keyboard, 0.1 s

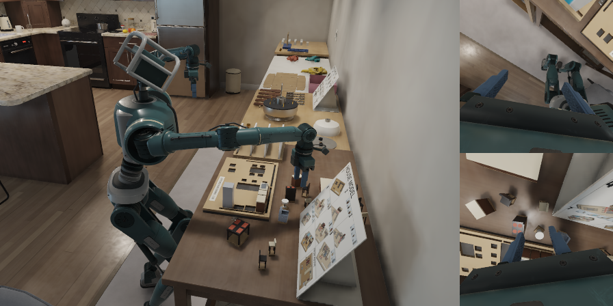R 293 720 1171, 0 100 1, 27 1 -96, 50. L -183 533 1739, 0 100 0, 16 0 -99, 110. Base. Camera 855, 1 46 89, 100 -1 0

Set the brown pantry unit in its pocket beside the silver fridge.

B 3 11 2.4
